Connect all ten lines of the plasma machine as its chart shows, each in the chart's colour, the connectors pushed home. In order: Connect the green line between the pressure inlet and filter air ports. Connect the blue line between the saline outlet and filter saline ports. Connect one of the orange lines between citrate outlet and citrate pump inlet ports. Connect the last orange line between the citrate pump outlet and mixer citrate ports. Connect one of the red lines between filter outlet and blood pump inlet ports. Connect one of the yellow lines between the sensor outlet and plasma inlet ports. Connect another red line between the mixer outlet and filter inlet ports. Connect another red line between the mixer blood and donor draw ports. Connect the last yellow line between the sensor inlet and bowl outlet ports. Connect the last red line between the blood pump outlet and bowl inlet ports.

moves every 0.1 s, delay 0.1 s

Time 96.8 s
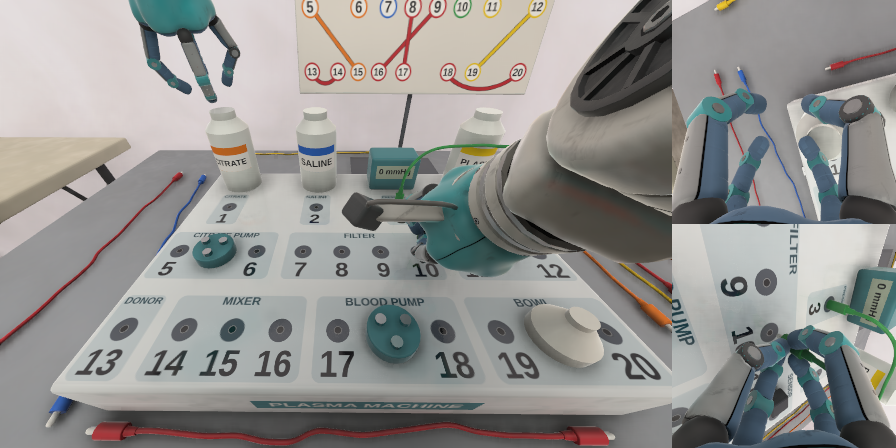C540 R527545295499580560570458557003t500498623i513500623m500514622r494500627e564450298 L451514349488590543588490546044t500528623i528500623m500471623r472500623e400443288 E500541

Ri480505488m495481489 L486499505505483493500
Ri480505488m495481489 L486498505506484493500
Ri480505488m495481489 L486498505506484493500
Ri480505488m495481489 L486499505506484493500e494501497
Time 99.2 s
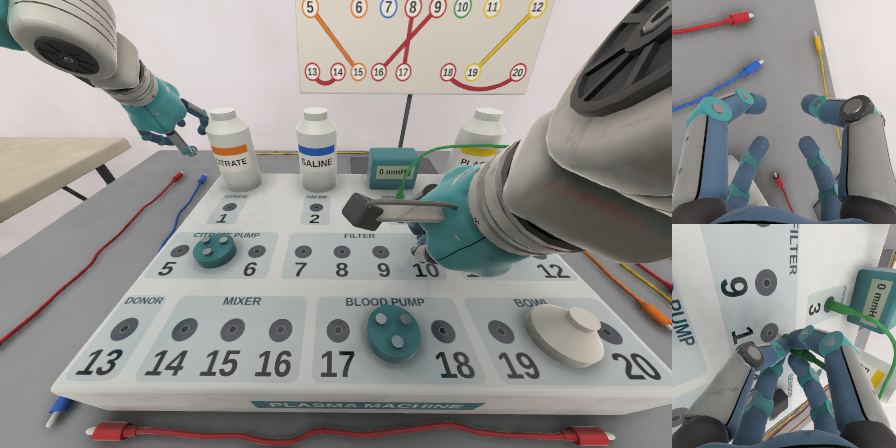C540 R527545295499580560570458557003t500498623i513500623m500514622r494500627e565450298 L428537360487573567457435563044t500528623i528500623m500471623r472500623e384469282 E500541

Ri481505488m495481489
Ri481505488m495481489 L499500499501499498500
Ri481505488m495481489 L497506500503494493500
Ri481505488m495481489 L494511501505489489500
Ri481505488m495481489 L493513502506487488500
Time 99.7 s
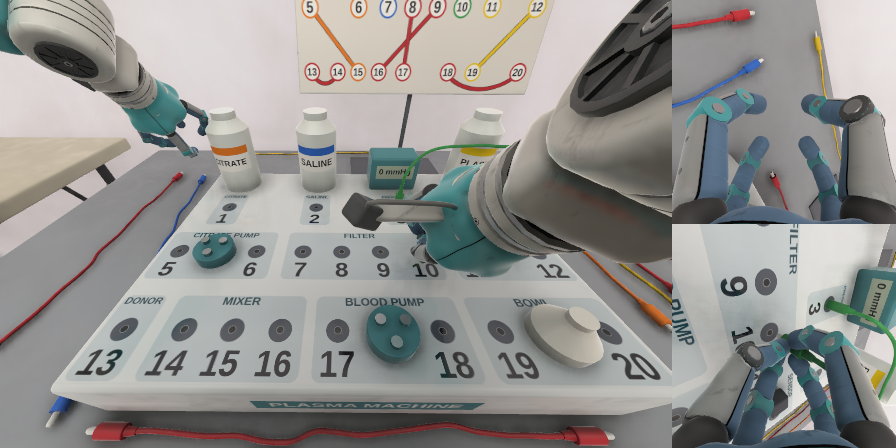C540 R527545295499580560570458557003t500498623i513500623m500514622r494500627e564450298 L427539360488573568451436560044t500528623i528500623m500471623r472500623e383471281 E500541

Ri481505488m495481489 L493513503506488488500
Ri481505488m495481489 L492514503506488488500e497516495
Ri481505488m495481489 L491518503505489489500
Ri481505488m495481489 L488525504504493492500
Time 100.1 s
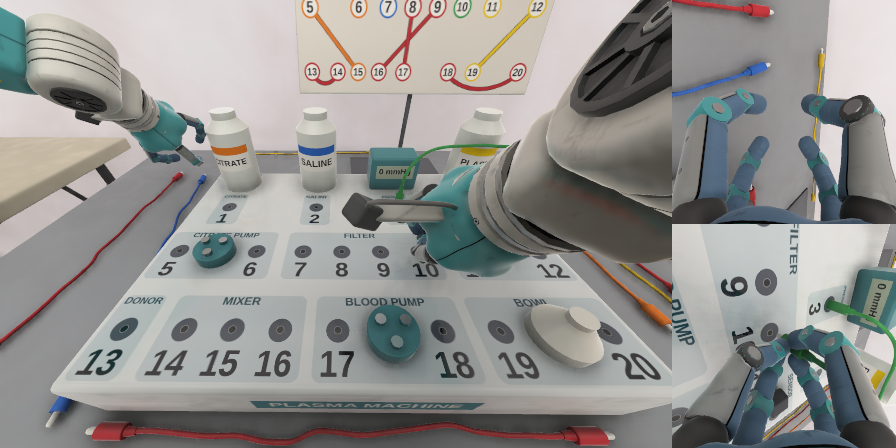C540 R527545295499580560570458557003t500498623i513500623m500514622r494500627e565450298 L424545362488568572430443543044t500528623i528500623m500471623r472500623e381479279 E500541

Ri481505488m495481489 L486529505502496496500
Ri481505488m495481489 L487525505501498498500
Ri481505488m495481489 L492516504
Ri481505488m495481489 L496506501
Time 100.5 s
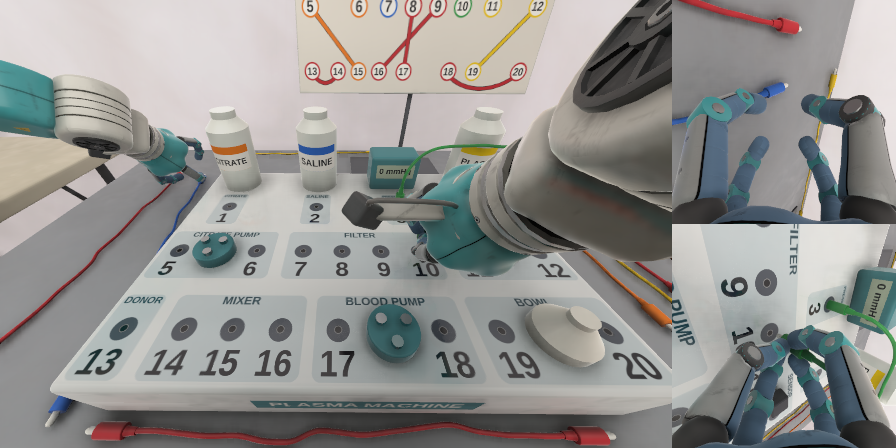C540 R527544295499580560570458557003t500498623i513500623m500514622r494500627e565449298 L419557364488567573423447535044t500528623i528500623m500471623r472500623e382487277 E500541

Ri481505488m495481489
Ri481505488m495481489 L500498499
Ri481505488m495481489
Ri481505488m495481489
Ri481505488m495481489
Ri481505488m495481489
Ri481505488m495481489
Ri481505488m495481489
Ri481505488m495481489
Ri481505488m495481489
Ri481505488m495481489
R501501498i481505488m494481489
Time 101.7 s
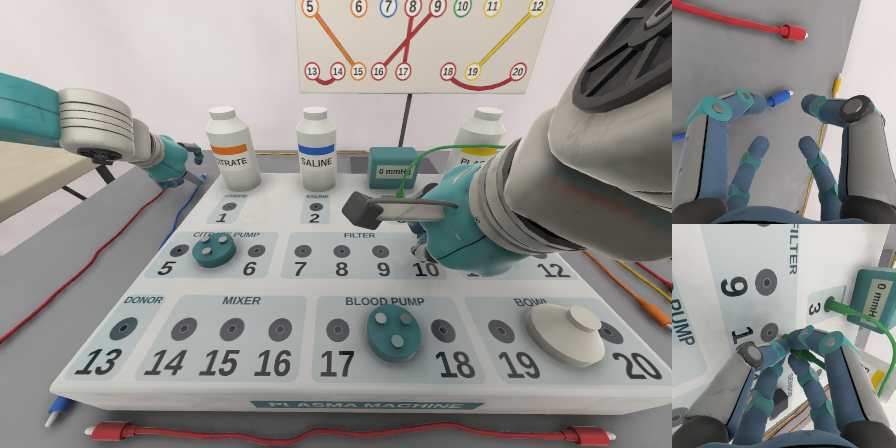C540 R527544295499580560570458557003t500498623i513500623m500514622r494500627e565449298 L417559364488567573423447535044t500528623i528500623m500471623r472500623e382489277 E500541

R501504497i481505488m494481489
R501506497i481505488m494481489
R501507499i481505488m494481489
R501506499i481505488m494481489
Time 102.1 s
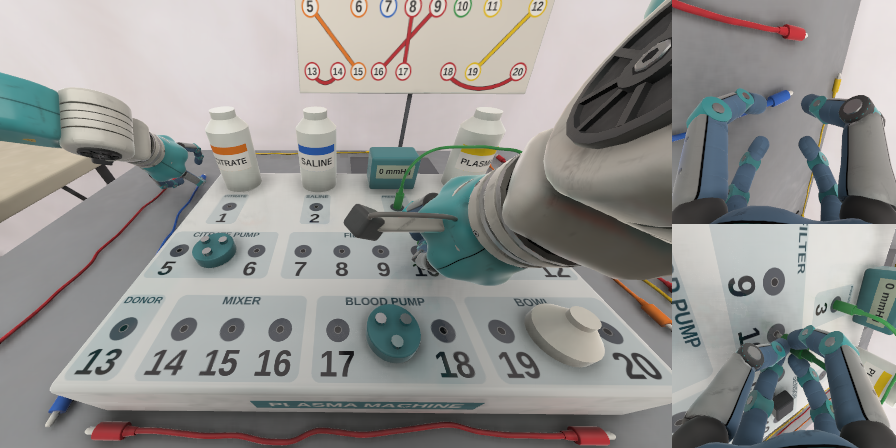C540 R527547294499580560570458557003t500498623i513500623m500514622r494500627e564451298 L417559364488567573423447535044t500528623i528500623m500471623r472500623e382489277 E500541

R500505499i481505488m494481489
R500504499i480506487m494480489r530500481
Rt500517488i477506485m494478487r533500478
Rt500519486i474505482m494476484r535500474
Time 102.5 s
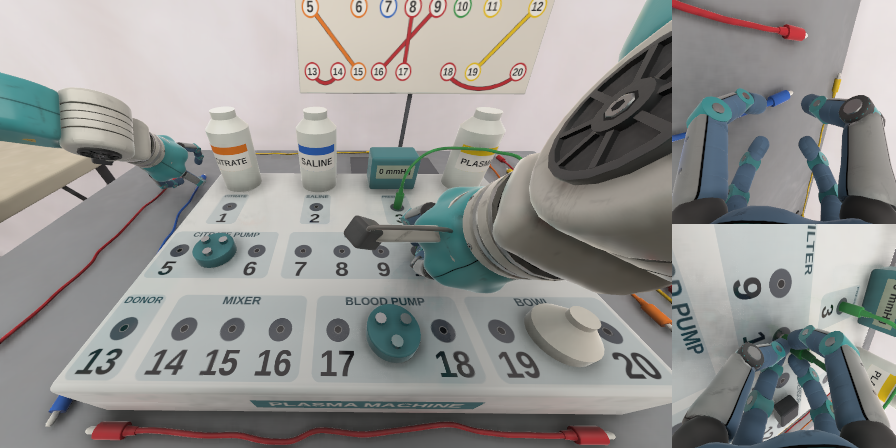C540 R527549294499580560571458557003t500498623i513500623m500514622r494500627e564454299 L417559364488567573423447535044t500528623i528500623m500471623r472500623e382489277 E500541

Rt500520485i473505481m495474483r537500472
Rt500521484i472505479m495473481r538500470
Rt500530471i461504461m496461464r549500446
Rt500535461i457502447m497456450r552500427
R500502499m500457449
R500505499
R500508499
R499511499
R499511499
